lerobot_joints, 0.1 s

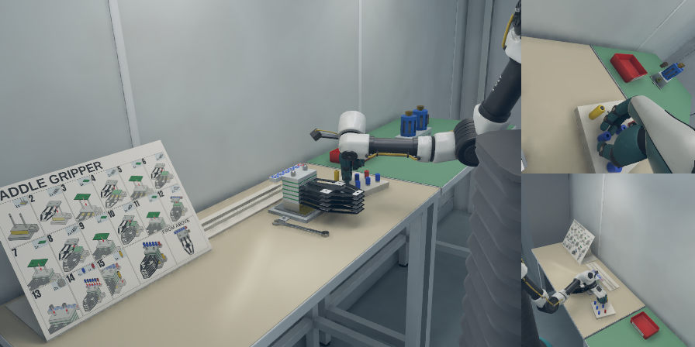R joints 9 24 83 -15 -90 86, 405 -506 894, 1 -3 -100, 1 -100 3, 16, tips 15 32 125, 23 63 125, 6 63 125, -10 40 66, -22 39 59. Torso joints 463. Base. Camera 383 853 1394, 20 -92 -33, -98 -19 -7
{"j1.pos": 9.4, "j2.pos": 24.2, "j3.pos": 82.7, "j4.pos": -15.0, "j5.pos": -89.8, "j6.pos": 85.9, "grip.pos": 16, "thumb_x.pos": 14.9, "thumb_y.pos": 32.2, "thumb_z.pos": 124.5, "index_x.pos": 23.3, "index_y.pos": 62.8, "index_z.pos": 125.1, "middle_x.pos": 6.0, "middle_y.pos": 62.9, "middle_z.pos": 124.8, "ring_x.pos": -9.9, "ring_y.pos": 40.0, "ring_z.pos": 65.7, "little_x.pos": -21.6, "little_y.pos": 39.4, "little_z.pos": 59.4, "t1.pos": 462.9, "forward.pos": 0.0, "left.pos": 0.0, "turn_left.pos": 0.0}

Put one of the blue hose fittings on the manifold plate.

{"j1.pos": 9.4, "j2.pos": 24.2, "j3.pos": 82.7, "j4.pos": -15.0, "j5.pos": -89.8, "j6.pos": 85.9, "grip.pos": 8, "thumb_x.pos": 14.8, "thumb_y.pos": 37.2, "thumb_z.pos": 124.5, "index_x.pos": 23.3, "index_y.pos": 58.7, "index_z.pos": 125.1, "middle_x.pos": 6.0, "middle_y.pos": 58.7, "middle_z.pos": 124.8, "ring_x.pos": -10.0, "ring_y.pos": 40.0, "ring_z.pos": 65.8, "little_x.pos": -21.1, "little_y.pos": 39.4, "little_z.pos": 58.9, "t1.pos": 462.9, "forward.pos": -0.1, "left.pos": 0.0, "turn_left.pos": 0.0}
